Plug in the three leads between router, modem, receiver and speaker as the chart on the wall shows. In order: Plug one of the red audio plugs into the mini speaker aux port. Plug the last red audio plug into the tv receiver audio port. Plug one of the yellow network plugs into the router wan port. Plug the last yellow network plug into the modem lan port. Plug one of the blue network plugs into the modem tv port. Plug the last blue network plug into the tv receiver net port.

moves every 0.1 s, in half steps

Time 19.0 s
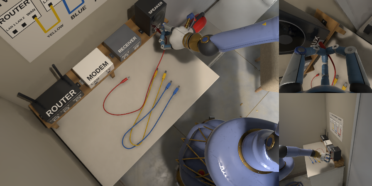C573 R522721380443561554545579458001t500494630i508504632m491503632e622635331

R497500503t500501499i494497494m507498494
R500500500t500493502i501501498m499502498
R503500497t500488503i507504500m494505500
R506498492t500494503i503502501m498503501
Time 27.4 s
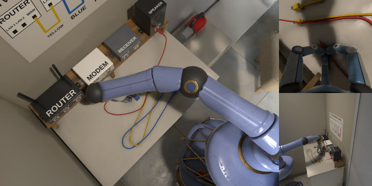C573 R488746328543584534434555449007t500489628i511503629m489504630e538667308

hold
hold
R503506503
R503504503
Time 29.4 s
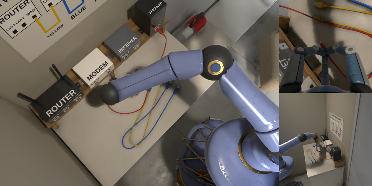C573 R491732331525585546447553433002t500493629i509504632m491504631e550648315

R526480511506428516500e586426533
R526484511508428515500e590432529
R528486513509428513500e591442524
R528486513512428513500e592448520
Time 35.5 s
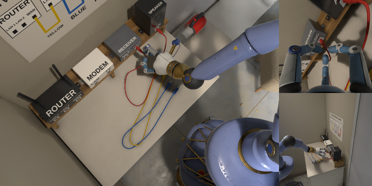C573 R505719354438550560536587465023t500480632i517509632m483510632e598628328

R536476462m496502500e524468479
R523486477
hold
hold
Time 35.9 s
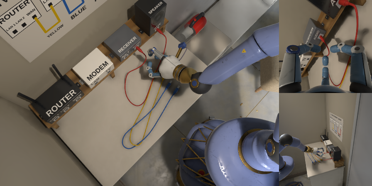C573 R509716351438550560536587465028t500478632i519511632m481511632e601624325

hold
R511502482498494489500t500497500i503501500m498502500
R519506467496486477500t500492500i507504500m493504500
R515514465495476459500t500488504i512506505m488507505
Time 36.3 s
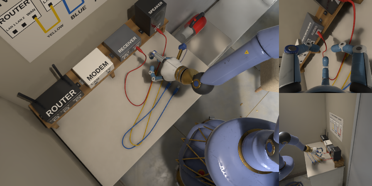C573 R512717346440558555547582467038t500472633i523513633m477513633e601620322

R506524473492468443500
R498528480494466436500
R494526481499468436500m498501501
R487526482508470440500e390478410
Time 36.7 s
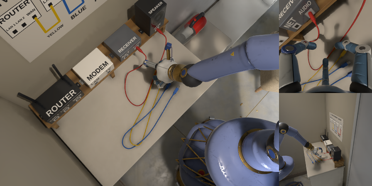C573 R512724342460581542584551482055t500465636i531517637m469518637e586608304

R481528482513474443500e405504445
R487538488515482454500e427524484
R491542492513490470500e444530507
R493530498508494485500e467522508
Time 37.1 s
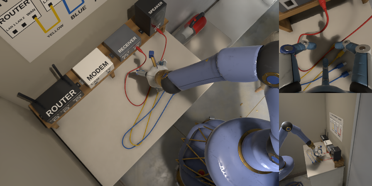C573 R509731339476586546596528496055t500465636i531517637m469518637e570611298

hold
hold
hold
R508510509
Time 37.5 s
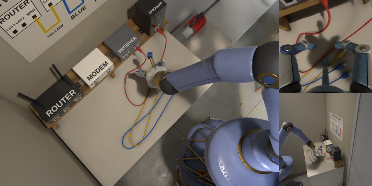C573 R509732340478586547596526498055t500465636i531517637m469518637e569613298

R517522519
R520526525
R515524526
R497518527
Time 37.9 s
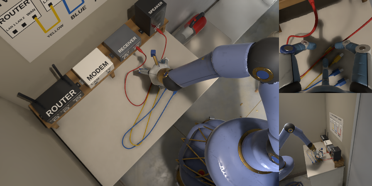C573 R512737344478586547597526498055t500465636i531517637m469518637e568615302

R477510526
R466504519
R462502515
R460504509
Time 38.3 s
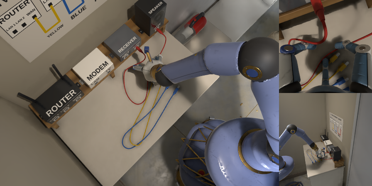C573 R505739349478586547597526498055t500465636i531517637m469518637e565619304

R459506502
R460508498
R465508497500500500500
R479504497
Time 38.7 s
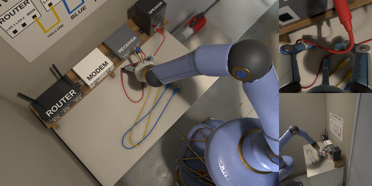C573 R498741349479586546597526497055t500465636i531517637m470518637e561623305

hold
hold
R500500500
R501500499
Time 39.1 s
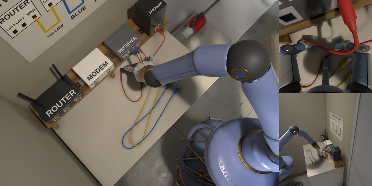C573 R497741348478586546597526498055t500465636i531517637m470518637e560624305

R516492494
R533482486
R545482481
R551486476e526470487
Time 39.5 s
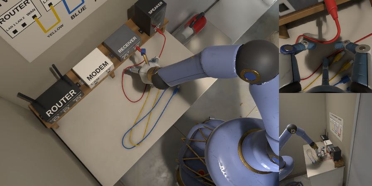C573 R503738346478586547596526498055t500465636i531517637m469518637e563619303

R550486472e529470485
R545480473
R536474474
R527474479
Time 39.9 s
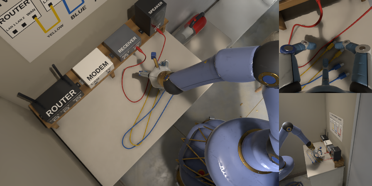C573 R513733340478586547596526498055t500465636i531517637m469518637e569613299

R516484488
R507494496
hold
hold
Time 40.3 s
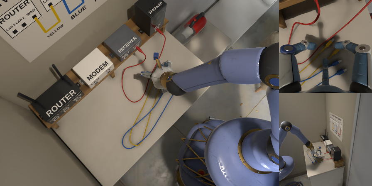C573 R515732339478586547597526498055t500465636i531517637m469518637e571610296

R493504504501508480500t500501499i498499497m502499497
R486510502501514459500t500509496i493496495m507496495
R482516498498518443500t500512496i490495496m510494496
R485516495496520439500t500509498i491495498m509495498
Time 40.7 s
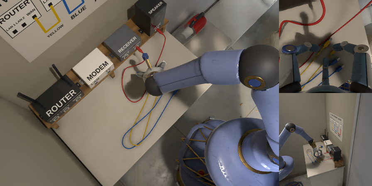C573 R513734339509588547599497488037t500475633i524513633m477513633e563617299

R488514492496518447500i495497499m505497499
R489512494498514459500i497498500m503498500
R495508497498508477500t500501500
hold
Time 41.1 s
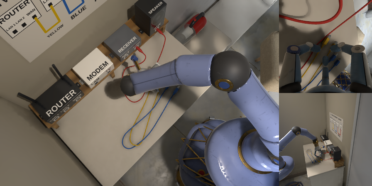C573 R512736338534584543594472480029t500477633i520511633m481511633e551630301

R500500500501500499500
hold
R503498500501504501500
R517494495500522508500
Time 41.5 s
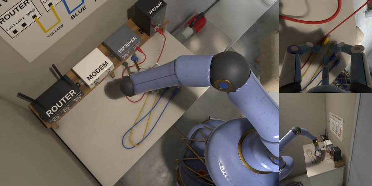C573 R512736338534583544594473479028t500478633i519511633m481511633e551630301

R532488491501542516500e525482513
R540484488500558521500e533474513
R545482487500568524500
R544482483502574523500
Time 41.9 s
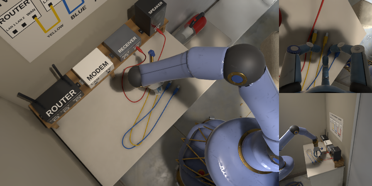C573 R521733335536589528578488439028t500478633i519511633m481511633e557624303

R538482482502574523500
R532482482502576523500
R528480483500576521500
R522480486500576521500
